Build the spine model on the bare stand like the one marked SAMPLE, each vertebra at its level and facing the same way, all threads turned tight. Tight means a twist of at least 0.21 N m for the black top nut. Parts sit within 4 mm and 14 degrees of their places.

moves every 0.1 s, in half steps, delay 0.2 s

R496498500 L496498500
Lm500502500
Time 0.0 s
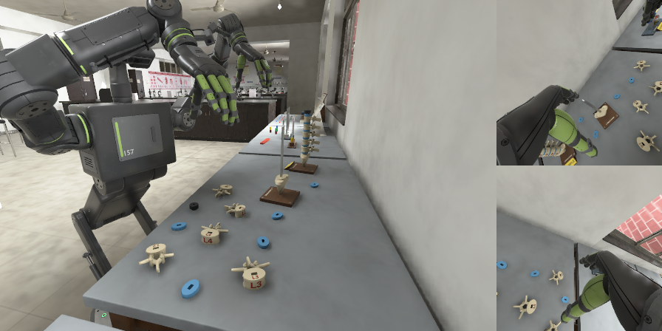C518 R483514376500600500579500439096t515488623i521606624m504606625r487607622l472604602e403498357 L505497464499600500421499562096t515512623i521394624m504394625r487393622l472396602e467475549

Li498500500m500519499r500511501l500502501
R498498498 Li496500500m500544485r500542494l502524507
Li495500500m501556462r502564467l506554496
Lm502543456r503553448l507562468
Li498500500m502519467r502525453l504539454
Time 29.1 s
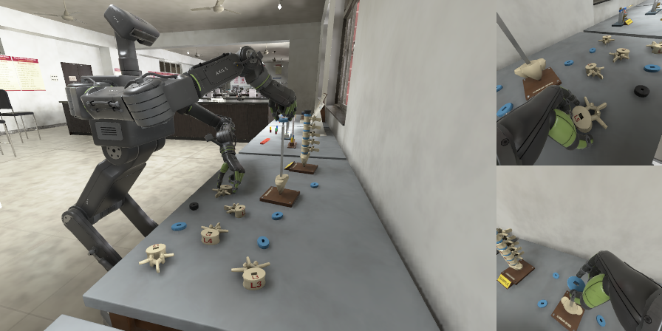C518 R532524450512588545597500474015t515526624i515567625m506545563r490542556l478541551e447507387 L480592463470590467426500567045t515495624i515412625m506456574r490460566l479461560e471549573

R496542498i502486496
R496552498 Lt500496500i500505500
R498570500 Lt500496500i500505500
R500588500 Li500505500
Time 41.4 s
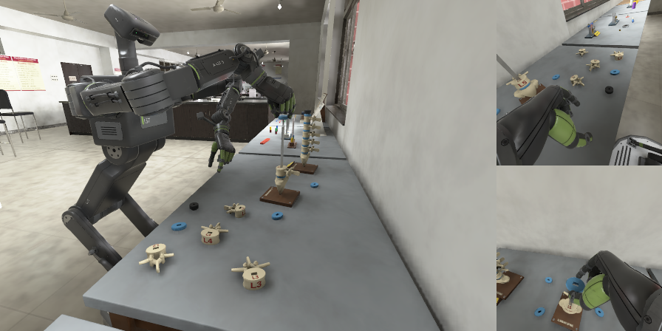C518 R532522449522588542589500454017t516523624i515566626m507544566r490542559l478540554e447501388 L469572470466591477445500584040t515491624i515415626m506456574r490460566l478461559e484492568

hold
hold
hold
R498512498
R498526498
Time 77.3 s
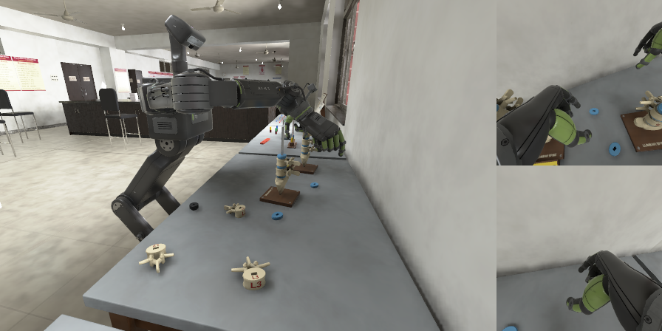C518 R567548431531591526565500424038t515511624i515583625m507544574r490540566l478540560e467503396 L553548496489591460403500525032t515486625i515420625m506456574r490460566l478461560e522513597

hold
L507502505500500500500
hold
hold
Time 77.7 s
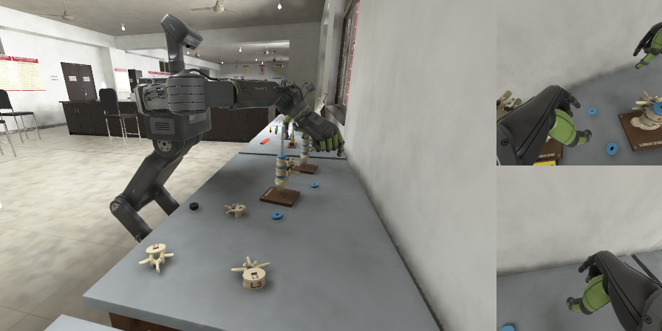C518 R565548429532591527565500424038t515511624i515583625m507544574r490540566l478540560e467503396 L552547494490591460403500525032t515486625i515420625m506456574r490460566l478461560e522513597

hold
hold
hold
R484504484500512500500t500498500i500502500 L511518491500502500500t500498500i500502500
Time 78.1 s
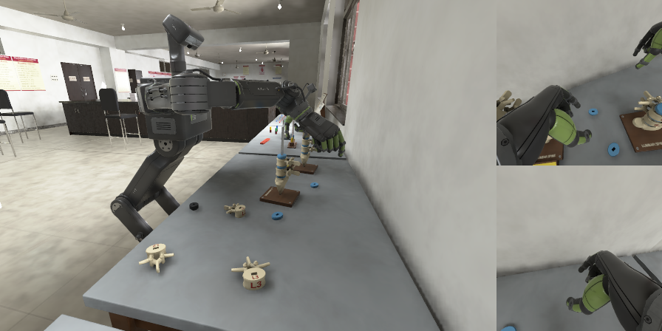C518 R566548430531591527565500424038t515511624i515583625m507544574r490540566l478540560e468503396 L553548495490591460403500525032t515486625i515420625m506456574r490460566l478461560e523513597

R468514463500524500500 L526542479500504500500t500493499i501506499m500500499r500500499l501500499
R450524441500538502500 L539570466500506500500t500498500i500502500m501500500r500499500l501500500
R436530424500548502500 L550586457500506500500t500493499i501506499m500500499r500500499l501500499
R429534415500554502500e464510478 L556594454500506498500t500501500i500499500m500500501r500500501l500500501e510542445
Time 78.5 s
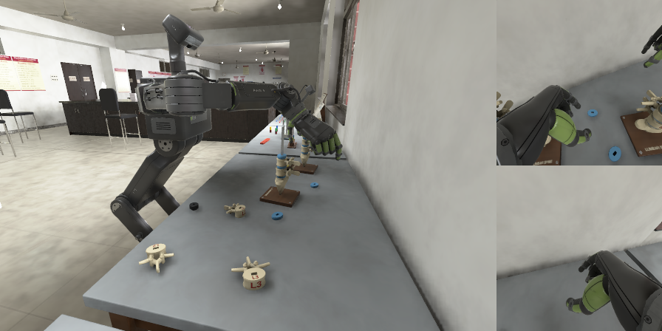C518 R561550424535591523555500417040t515509624i515584625m507544574r490540566l478540560e465504395 L556554492489591461404500527027t515482624i515424625m506456574r490460566l479461559e523515594

R429534413500556502500e468508481 L554596456500508498500i500499500
R429532413498556502500e470512483 L547592463500506498500
R429532413498556502500e470514483 L537584472500504498500
R429532413500556502500e469512487 L522564484l500500499
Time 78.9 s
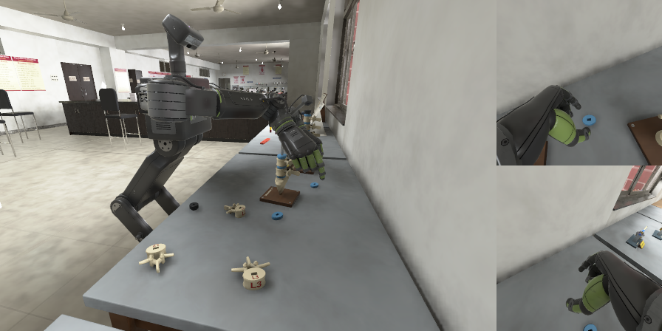C518 R547557405540591508518500402040t515509624i515585625m507544574r490540566l478540560e457506390 L568574481486591462405499532026t515482624i515424625m506456574r490460566l479461560e525524583

R429532413500558502500e473512489 L509544493
R429532415500558502500e477512490 L502520498
R431532415500556504500
R431532415502556504500 L500498502500500500500
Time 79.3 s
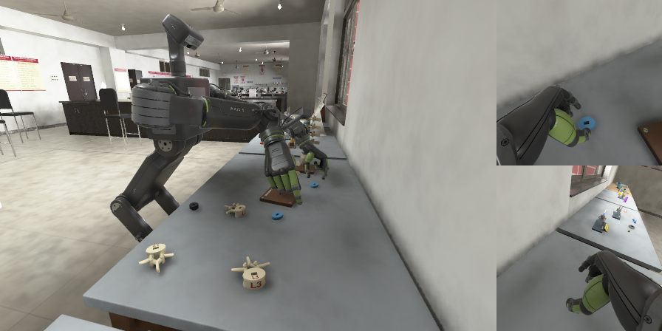C518 R531565386539592491476500403040t515509624i515585625m507544574r490540566l478540560e450509386 L572587478486591462406500533027t515482624i515423625m506456575r490460566l478461559e525530575

R433532412500556502500
R433534412500556502500 L498498502
R435534416500556502500e492510499
R442538427500548500500e498510500
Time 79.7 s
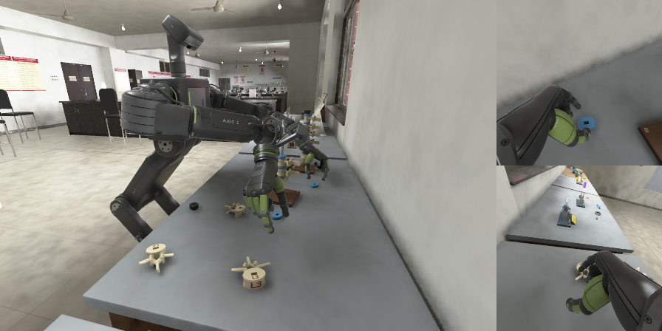C518 R516572366530592477439500421040t515509624i515585625m507544574r490540566l478540560e444512385 L572587478486591462406500533027t515482624i515423625m506456575r490460566l478461559e525531575

R454542442500538500500
R468540465500524502500
R484530484500512500500
R496516496
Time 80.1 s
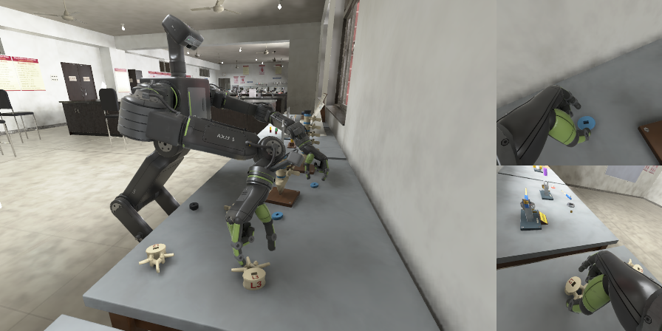C518 R504581351521593469417500445040t515509624i515585625m507544574r490540566l478540560e443515384 L572588478486592462406500533027t515482624i515423625m506456575r490460566l478461559e525531575

R498504500500502500500
hold
hold
hold
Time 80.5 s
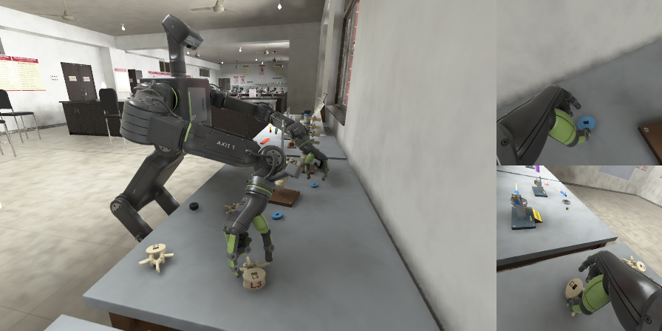C518 R503585350520593468415500448040t515509624i515585625m507544574r490540566l478540560e444517385 L572587478486591462406500533027t515482624i515423625m506456575r490460566l478461559e525531575

hold
R500494502
L500498504
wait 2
L498496502
hold
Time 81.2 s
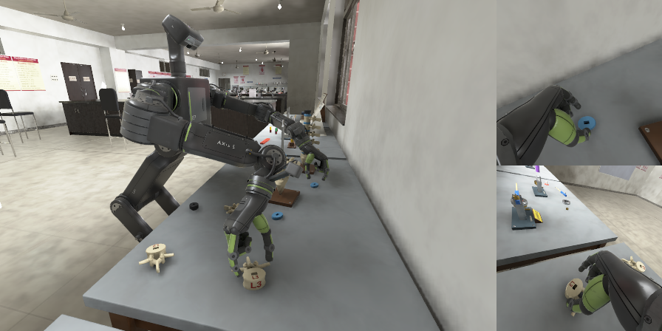C518 R503585350520593468415500448040t515509624i515585625m507544574r490540566l478540560e444517385 L572587478486591462406500533027t515482624i515423625m506456575r490460566l478461559e525531575

R498506504
R498522504500498500500 L498498502
R500532504
R500530502
R498520502
R498508502
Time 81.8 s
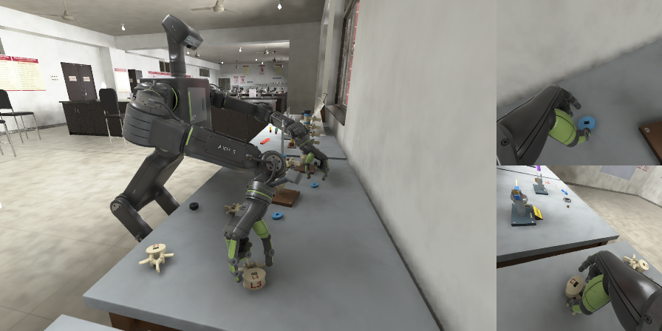C518 R503589350520593469415500447040t515509624i515585625m507544574r490540566l478540560e445518385 L572587478486591462406500533027t515482624i515423625m506456575r490460566l478461559e525531575

hold
hold
Rt501505500i500495500
hold
Rt500505500i500495500
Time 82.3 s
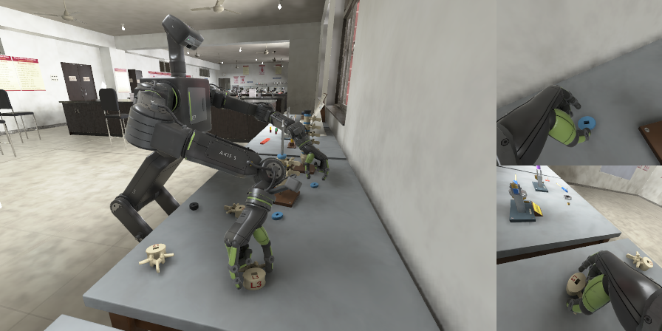C518 R503592350520593469415500447040t515509624i515585625m507544574r490540566l478540560e445520386 L572587478486591462406500533027t515482624i515423625m506456575r490460566l478461559e525531575

Rt500504500i500495500
Rt500503500i500495500
Rt500503500i500495500
Rt500503500i500495500
